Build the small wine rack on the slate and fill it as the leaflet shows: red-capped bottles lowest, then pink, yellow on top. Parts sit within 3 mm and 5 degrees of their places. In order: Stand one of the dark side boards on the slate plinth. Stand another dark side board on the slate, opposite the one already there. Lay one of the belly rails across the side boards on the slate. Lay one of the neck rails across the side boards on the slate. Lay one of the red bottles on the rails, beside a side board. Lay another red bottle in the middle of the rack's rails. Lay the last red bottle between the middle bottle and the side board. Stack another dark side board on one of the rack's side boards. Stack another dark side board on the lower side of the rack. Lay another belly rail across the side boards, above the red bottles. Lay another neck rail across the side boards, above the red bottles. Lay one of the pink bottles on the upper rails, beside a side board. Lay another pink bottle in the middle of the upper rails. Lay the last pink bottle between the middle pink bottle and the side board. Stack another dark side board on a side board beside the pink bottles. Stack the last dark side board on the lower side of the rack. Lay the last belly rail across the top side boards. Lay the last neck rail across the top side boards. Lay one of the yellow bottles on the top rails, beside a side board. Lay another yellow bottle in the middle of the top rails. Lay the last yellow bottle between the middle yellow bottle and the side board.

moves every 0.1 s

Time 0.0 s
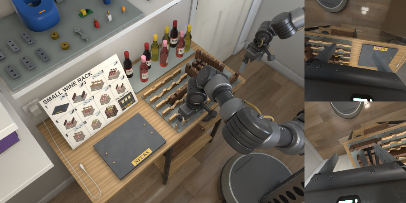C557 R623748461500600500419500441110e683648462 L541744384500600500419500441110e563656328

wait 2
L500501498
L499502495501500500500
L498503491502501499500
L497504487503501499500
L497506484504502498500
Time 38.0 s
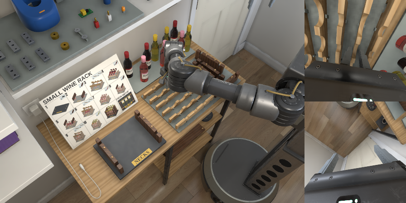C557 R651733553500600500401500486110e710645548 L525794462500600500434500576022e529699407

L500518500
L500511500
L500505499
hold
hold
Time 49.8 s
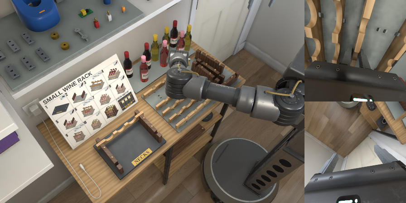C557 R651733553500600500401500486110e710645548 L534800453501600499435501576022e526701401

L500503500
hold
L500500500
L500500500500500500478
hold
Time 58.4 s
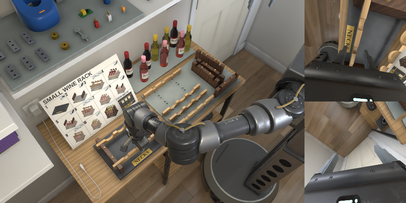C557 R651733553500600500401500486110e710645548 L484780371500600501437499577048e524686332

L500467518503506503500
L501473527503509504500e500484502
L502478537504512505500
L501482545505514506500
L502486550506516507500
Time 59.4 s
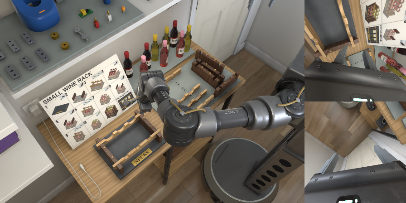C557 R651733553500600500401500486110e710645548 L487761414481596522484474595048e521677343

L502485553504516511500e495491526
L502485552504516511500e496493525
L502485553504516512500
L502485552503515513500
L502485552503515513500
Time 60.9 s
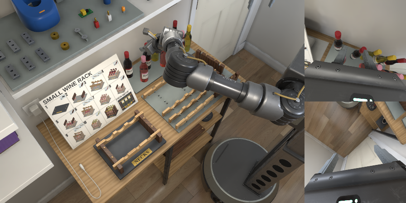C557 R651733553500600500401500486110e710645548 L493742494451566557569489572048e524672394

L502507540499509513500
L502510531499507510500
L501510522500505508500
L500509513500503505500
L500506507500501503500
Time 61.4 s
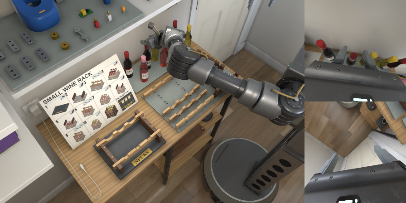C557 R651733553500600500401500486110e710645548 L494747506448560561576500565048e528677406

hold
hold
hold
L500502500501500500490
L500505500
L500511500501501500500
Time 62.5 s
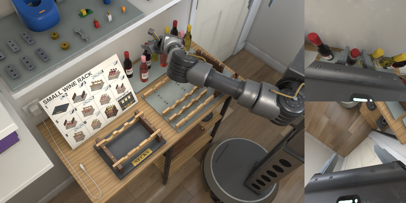C557 R651733553500600500401500486110e710645548 L494756507448558562577499564038e528685407

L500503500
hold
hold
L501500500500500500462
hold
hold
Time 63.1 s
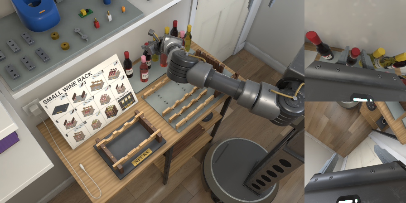C557 R651733553500600500401500486110e710645548 L494757507448558563577499564029e529685408

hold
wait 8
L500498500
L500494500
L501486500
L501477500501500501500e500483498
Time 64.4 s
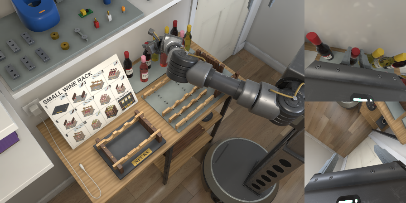C557 R651733553500600500401500486110e710645548 L494756507448559562577499564024e529684407

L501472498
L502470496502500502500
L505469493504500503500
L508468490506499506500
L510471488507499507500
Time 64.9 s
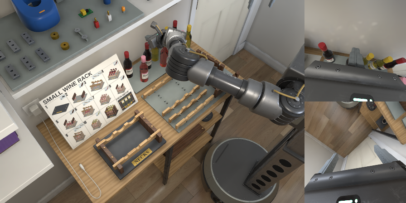C557 R651733553500600500401500486110e710645548 L496740505445552565577500564000e527674402

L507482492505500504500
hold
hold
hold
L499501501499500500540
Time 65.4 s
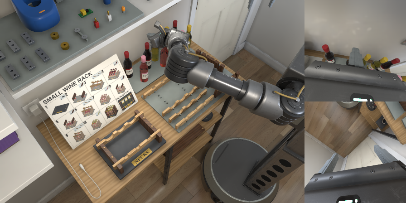C557 R651733553500600500401500486110e710645548 L497735503444547568577499564000e526673399

L499502501499500499540
L498506503498500498540
L496511505496500497539
L495516507495500496500
L494520508495499496500
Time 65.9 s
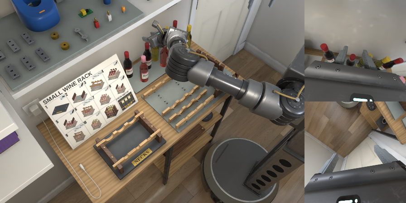C557 R651733553500600500401500486110e710645548 L496739505445553565577500564048e527674402

L495521507495500496500
L496517505496500497500
L498512503
L500507501499500499500
hold
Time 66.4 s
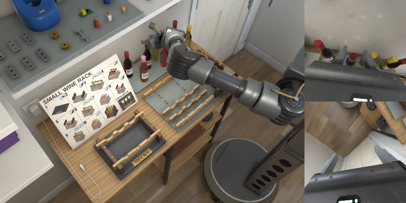C557 R651733553500600500401500486110e710645548 L494747507448559562576500565048e529679407

L500500500
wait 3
L500502499500500500490
L500505499
L500510499
L500515500501500500500
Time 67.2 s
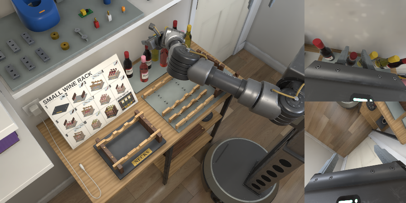C557 R651733553500600500401500486110e710645548 L494749507448559562576500564038e529680407

L499518500
L499517500
L500513499
L501507500
L501503500
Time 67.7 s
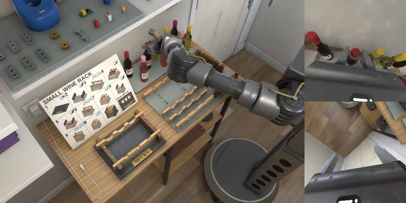C557 R651733553500600500401500486110e710645548 L494756507448558562576499565038e529685408

hold
hold
L500499500500500500462
hold
hold
L500500499
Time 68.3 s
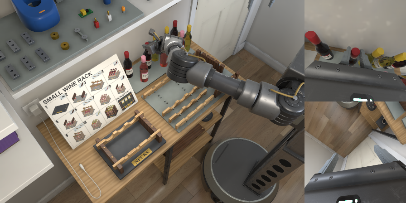C557 R651733553500600500401500486110e710645548 L494757507448558562576500565024e529685408

hold
hold
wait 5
L499500499
hold
hold
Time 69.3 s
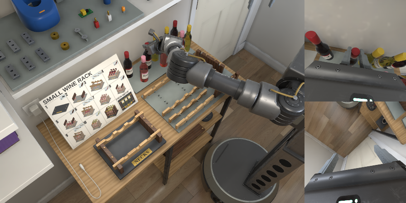C557 R652733553500600500401500486110e710645548 L494757507448558562576499564024e528685407

hold
L500498499
L500494499
L500485500
L501476500e500483499
L502470499501500501500e500479496
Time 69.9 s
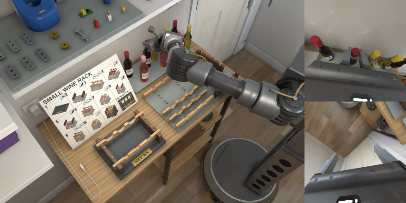C557 R651733553500600500401500486110e710645548 L494751507448559562576499564024e528682407

L503467496502500503500e498480491
L507465493505500505500e496480485
L510464488508500507500
L514464484510500508500
L514464483511500509500
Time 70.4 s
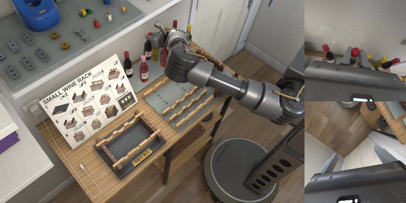C557 R651733553500600499401500486110e710645548 L498733502442545568576500565024e526672399

L513466485510500508500
L510468487508500507500
L504466488505500505500e499483483
L499464485503500503500e500479480
L495460477503500503500e499479471
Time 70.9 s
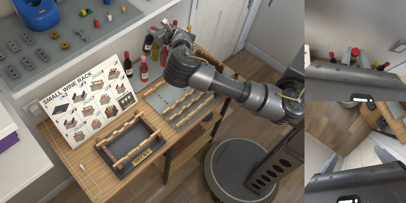C557 R651734553500600499401500486110e710645548 L501716494439533572576500565024e524665388

L493459467504500503500e498481460
L489466457504500504500e497488450
L486475450504500504500e497497442
L485488446505500504500e497510437
L485497444506500505500e498522434
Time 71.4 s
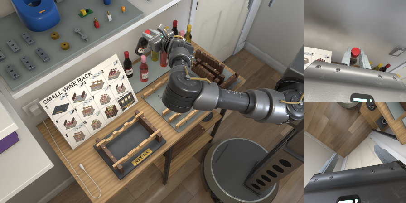C557 R651733553500600500401500486110e710645548 L494704471437525574576500565024e522661363

L484504444506500505500e500537432
L484508443505500505500e505545432
L484512443505500505500e511542436
L485513443505500505500
L486516444505500505500
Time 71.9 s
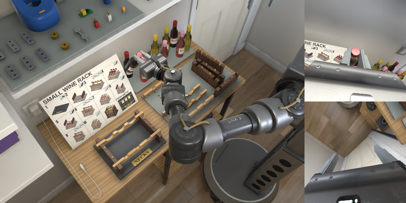C557 R651733553500600500401500486110e710645548 L485710443436513576576500565024e525679330

L486518447505500505500
L485522447505500505500
L485523448505500505500
L485523448505499505500
L486524449505499505500
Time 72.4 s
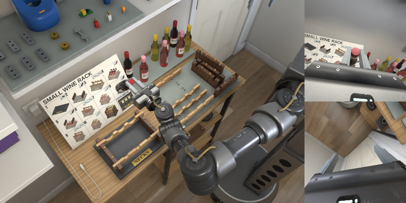C557 R651733553500600500401500486110e710645548 L477721416435502576576500565024e535691310

L486524450504499504500e517515481
L486524450504499504500e513512485
L485523450504499504500
L483522451503500504500
L481522453
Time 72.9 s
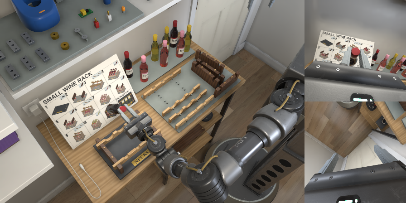C557 R651733553500600500401500486110e710645548 L468734391436493576577500564024e541696303

L481522454501499501500
L482524458
L485526465
L489525476
L493522485
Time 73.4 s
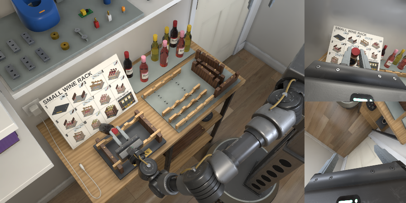C557 R651733553500600500401500486110e710645548 L460747374435493576576500565024e539702306

L497515493e498515507
L500508497e500511503
Le500506501
L501499500
L500498500501500501500
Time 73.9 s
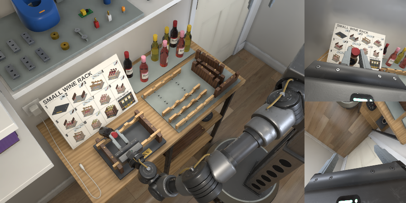C557 R651733553500600500401500486110e710645548 L459751372435493576576500565024e539706308

hold
hold
L501499500
L503500498
L505503496500501500500
L506505493499501499500
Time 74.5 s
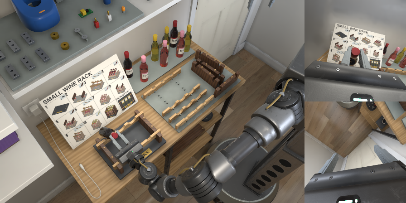C557 R651733553500600500401500486110e710645548 L460751372435494576576500565024e539707308

L508508491497500497500
L511511489495500496500
L514517486491500492500
L515520484489500490500
L515523483488500489500
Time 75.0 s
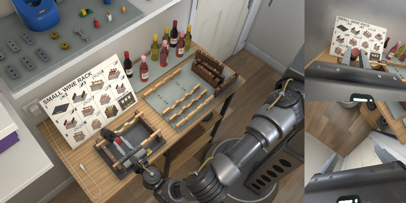C557 R651733553500600500401500486110e710645548 L464757366435505576576500565023e542702303

L514526484487501488500
L513527485487501488500
L513528486487500488500
L511529488488500489500
L510528489488500489500
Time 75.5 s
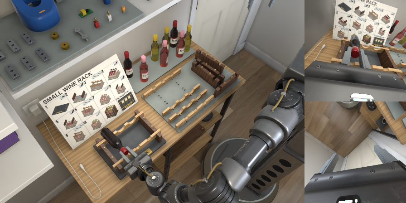C557 R651733553500600500401500486110e710645548 L470769360439530573576500564023e547697297

L508527491489500490500
L506523493490500491500
L504519495492500493500
L503514496494500495500
L502510498495500496500
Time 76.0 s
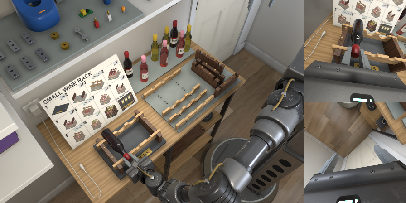C557 R651733553500600500401500486110e710645548 L472779357443546568576500565024e548697296

L501507498
hold
hold
hold
L500502500498500498512
hold
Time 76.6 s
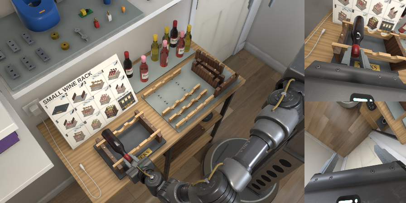C557 R651733553500600500401500486110e710645548 L473781356443548567576500565024e547697296

L500501500
hold
hold
L500499500500500500500
hold
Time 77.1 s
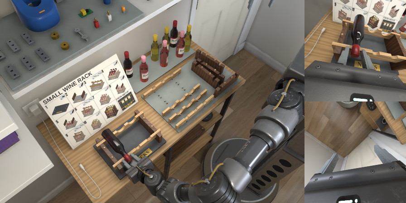C557 R651733553500600500401500486110e710645548 L473781356444550566576500565036e548696296

L501500500
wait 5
L500500501
hold
hold
hold
L500497500500500500512
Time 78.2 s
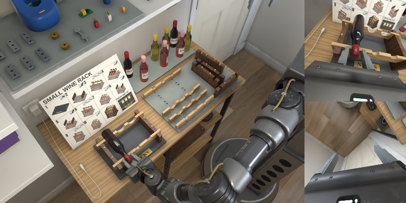C557 R651733553500600500401500486110e710645548 L473781357444550566576500564036e548696296

L500493500
L500486501
L500479503
L500472508
L500469515
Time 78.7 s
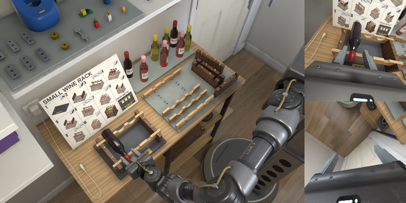C557 R651733553500600500401500486110e710645548 L473772359444550566576500565048e551693292

L498470527
L497473537499500499500
L497477546
L496479551499500499500
L496481554
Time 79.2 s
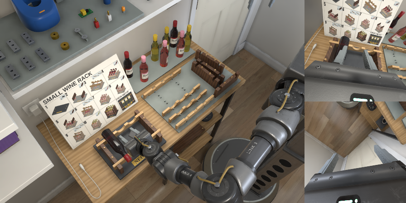C557 R651733553500600500401500486110e710645548 L472759380444551565576500565048e550692294

L497480555499500499500
L497480555
L497481554499500499500e473500528
L497481554499500499500e472497532
L496480554499500499500
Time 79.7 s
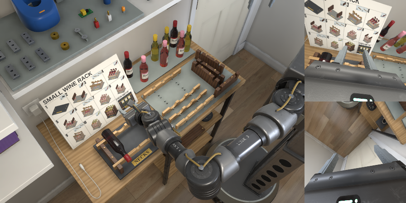C557 R651733553500600500401500486110e710645548 L471749407445553565576500565048e537693307

L496481554499500499500
L496481554499500499500
L497481554
L497480554499500499500
L497481553
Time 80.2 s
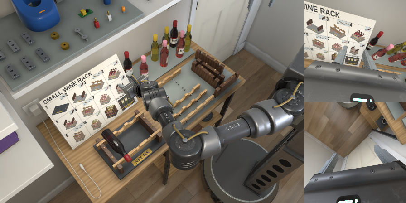C557 R651733553500600500401500486110e710645548 L470740435446555564576500565048e525690328

L497481554499500499500
L497481554
L497480554499500500500
L496481554499500500500e490484555
L497483554499500499500e494486555
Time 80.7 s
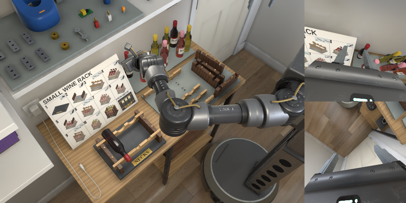C557 R651733553500600500401500486110e710645548 L468731462447556563577500564048e519685354

L497488552499500499500e497491554
L497495548e500496550
L497507542499500500500
L498519536
L498530530499499500500
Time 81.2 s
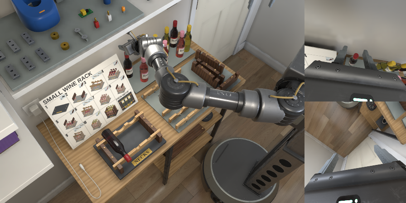C557 R652733553500600500401500486110e710645548 L468733485448558562577500564048e519684379

L498535523
L499532516500500500500
L499527509
L500517504
L500510502
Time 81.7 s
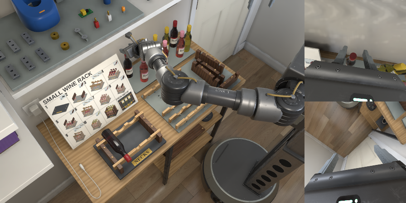C557 R651733553500600500401500486110e710645548 L467746491448559562576500564048e521692389

L500503501
hold
hold
hold
L500502499500500500490
L500505499
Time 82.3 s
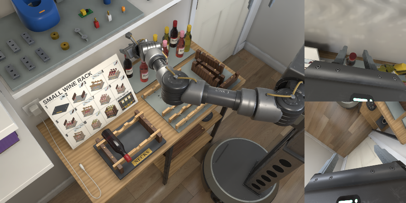C557 R651733553500600500401500486110e710645548 L467747492448558562576500564042e522693389

L500511499
L500516499500500499500
L500519500
L499517500
L500514500
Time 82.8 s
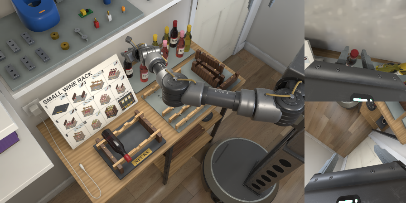C557 R651733553500600500401500486110e710645548 L467754491448559562576500564038e522698390

L500508499
L500503499
L500501499
hold
L500500500500500500462
hold
